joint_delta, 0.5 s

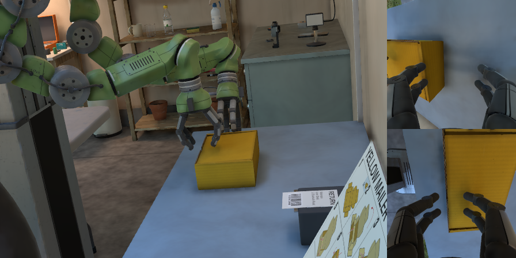R joints -32 -32 77 57 40 -122 71, 403 -5 99, 7 1 -100, 100 5 7, 46, tips 18 -31 146, 18 31 147, -18 32 147, -18 -31 147. L joints 16 -16 46 69 75 -131 -51, 448 187 57, 3 -47 -88, -4 88 -47, 100, tips 18 58 147, 18 -58 147, -18 -58 147, -18 58 147. Torso joints 751. Base. Camera 745 -1393 594, -24 92 -30, 97 21 -13

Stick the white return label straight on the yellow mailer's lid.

R520498524496520469498498t500502500i500498500m500497500r500502500 L484495500511471501502477t500498500i500519501m500509501r500498500 B500500500
